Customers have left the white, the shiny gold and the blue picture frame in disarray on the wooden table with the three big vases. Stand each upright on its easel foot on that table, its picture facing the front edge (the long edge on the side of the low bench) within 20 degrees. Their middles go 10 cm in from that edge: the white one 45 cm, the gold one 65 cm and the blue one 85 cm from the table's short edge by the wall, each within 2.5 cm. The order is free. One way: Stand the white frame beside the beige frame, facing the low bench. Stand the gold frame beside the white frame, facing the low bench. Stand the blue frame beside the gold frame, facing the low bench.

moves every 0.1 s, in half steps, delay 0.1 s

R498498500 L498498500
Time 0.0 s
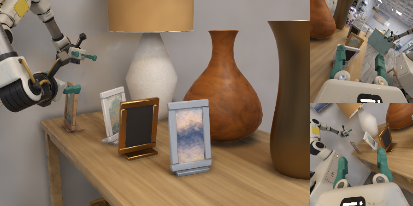C513 R440539471517507598591537482072e395467437 L427537621564507424427474436072e371472616

L500500498502498502500
L507500497503494507500
L515502494506490513500
L522502491509486518500
L528504488510482524500
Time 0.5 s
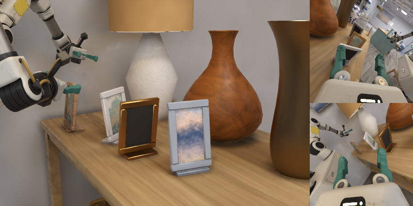C513 R440539472517507598591537482072e395467437 L431538620568515428434471431072e372469613

L532506489512478528500
L532506487511476530500
L530506487509474530500
L529508484509474530500
L529508484507474532500
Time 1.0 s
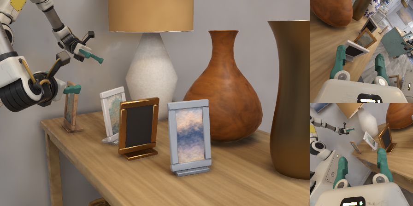C513 R440539471517507598591537482072e395467437 L439540617574539445458463417072e373460602

L527508484505474531500
L525508482505472529500
L524508479504472527500
L522508479502470527500
L522508479502468527500
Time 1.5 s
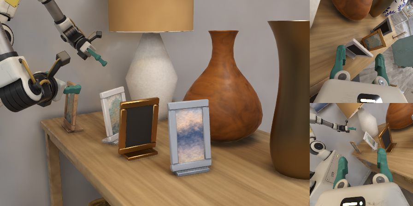C513 R440539471517507598591537482072e395467437 L446543612573559465489459409072e374454591

L520508479502468525500
L518510477501466520500
L514510474501464518500
L512510474501464516500
L512510474502464514500
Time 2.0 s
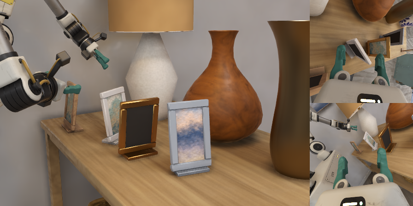C513 R440539471517507598591537482072e395467437 L451545606568572486524461411072e373450582

L510510473502462511500
L510508473505460509500
L506508475507464507500
L501508480507472507500
L499508484505478505500
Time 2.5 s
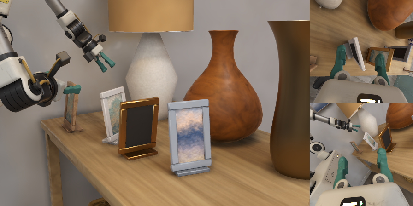C513 R440539471517507598591537482072e395467437 L454548600563577510553467422072e373449576

L498508486503478505500
L499506484506478503500
L499504484506480503500
L498502486508480501500
L498504488508480501500
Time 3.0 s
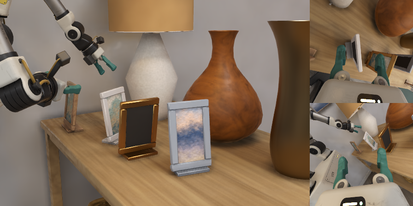C513 R440539471517507598591537482072e395467437 L453550596557579523567472431072e377449563

L499508484510474504500
L497508479512470504500
L498504475516470503500
L496504475516472503500
L495504479512478502500
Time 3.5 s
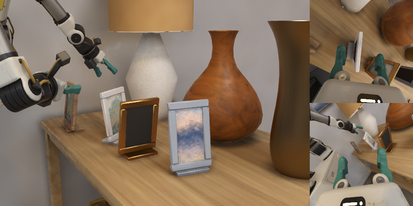C513 R440539471517507598591538482072e395467437 L453552590547577543582481446072e382458536

L496504487508484501500
L497502495504490501500
L498500502502496500500
hold
hold
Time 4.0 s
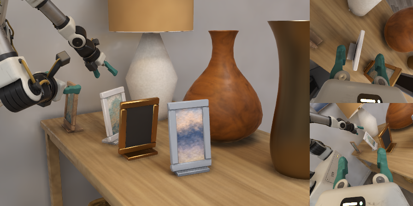C513 R440539471517507598591537482072e395467437 L453553588543575550586483452072e382463528

hold
hold
hold
L496498501
L495498503
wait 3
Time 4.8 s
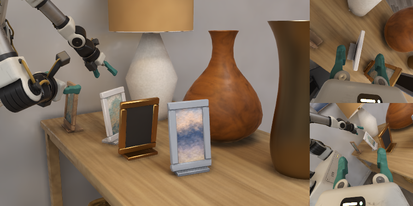C513 R440539471517507598591537482072e395467437 L452553588543575550586483452072e381463528

L500516500
L502536498500498500500
L507556497
L507568495
L507568495
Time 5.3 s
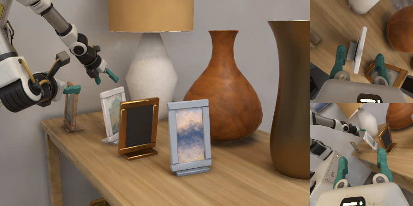C513 R440539471517507598591538481072e395467437 L454563587542575551587484453072e389469526

L505560497
R496498501 L502544498
L500528498
L498512500
hold
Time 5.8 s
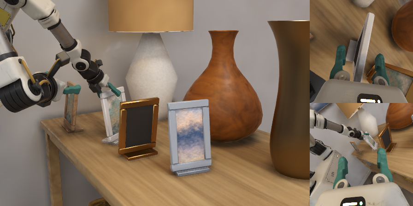C513 R440539471517507598591537482072e395467437 L455573587542575550587483453072e395476524

hold
L498500502500500500460
L498500502500500500460
L498498502500500500460
hold
L498498502500500498460
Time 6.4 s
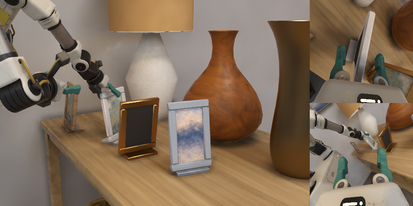C513 R440539471517507598591537482072e395467437 L455573587542575550587484453053e395476524

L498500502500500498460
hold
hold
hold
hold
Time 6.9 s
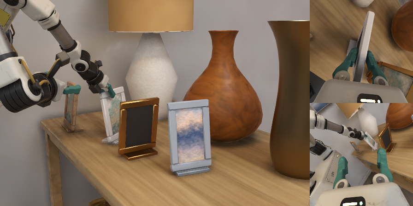C513 R440539471517507598591537482072e395467437 L455574587543575551586483453015e395477524

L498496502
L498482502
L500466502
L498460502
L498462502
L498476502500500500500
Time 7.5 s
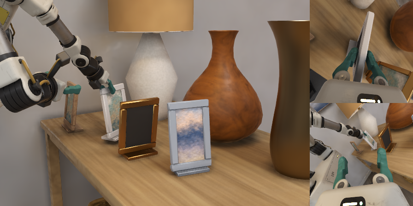C513 R440539471517507598591537482072e395467437 L455568587542575550586483453017e391472525

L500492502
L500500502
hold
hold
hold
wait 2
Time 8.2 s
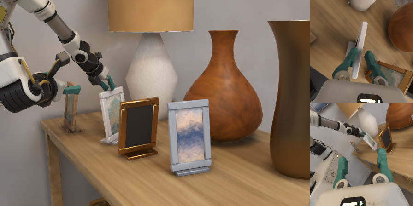C513 R440539471517507598591537482072e395467437 L455566587542575551586483453017e391471525

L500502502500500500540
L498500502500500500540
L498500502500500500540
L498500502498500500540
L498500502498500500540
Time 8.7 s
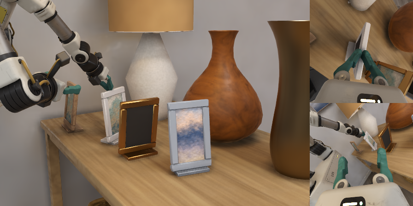C513 R440539471517507598591538482072e395467437 L455566587542575551586483453000e391471525

L498502502500500500540
L499504504500500500540
L499502504500500500532
hold
hold
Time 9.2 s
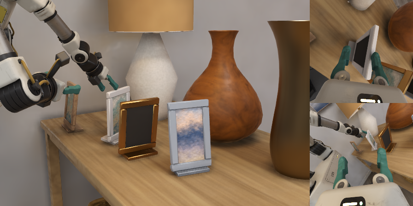C513 R440539471517507598591538482072e395467437 L455566587543575550586483453071e391471525

hold
hold
hold
hold
hold
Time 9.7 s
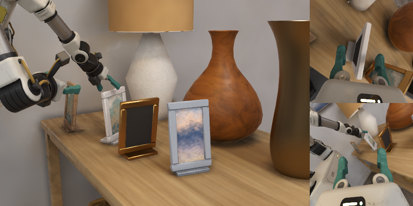C513 R440539471517507598591537482072e395467437 L455566587542575550586483453072e391471525

hold
hold
hold
hold
hold
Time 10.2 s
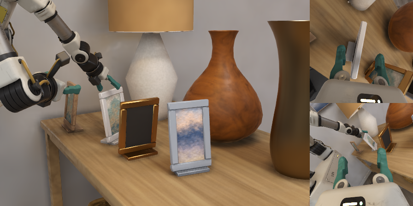C513 R440539471517507598591537482072e395467437 L455566587542575550586483453072e391471525

hold
hold
L494510501500498500500
L490520498500496500500
L490528498
L494528499500498500500
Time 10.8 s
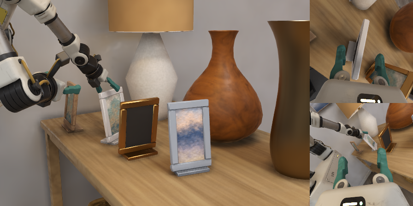C513 R440539471517507598591537482072e395467437 L454569586542575551587483454072e392474524

L498524500
L498516500
L498508502
L498502502
hold
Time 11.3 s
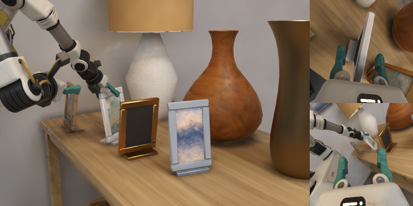C513 R440539471517507598591537482072e395467437 L454573586541575551587483455072e394477523

L498498502500500500460
L498498502500500500460
L498498502500500500460
L498500502500500500460
L498500502500500500460
L498498502500500500474
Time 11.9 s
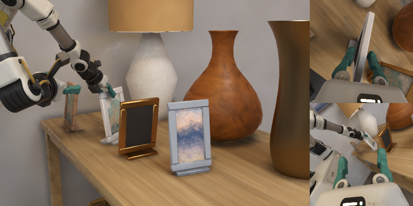C513 R440539471517507598591537482072e395467437 L454574586541575551588483455021e394477523

L498498502
hold
L498496502
L498482502
L498466502
L498460502
